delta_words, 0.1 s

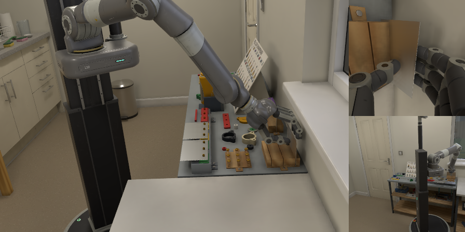R 348 597 1137, 74 67 -6, 67 -74 -6, 23, tips 0 -24 176, 30 22 178, 0 22 178, -30 22 178. Base. Camera 1457, -4 39 92, 100 10 0

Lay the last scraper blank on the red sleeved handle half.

R right 0 close 6t500504500i500496500m500495500r500496500 B500500500
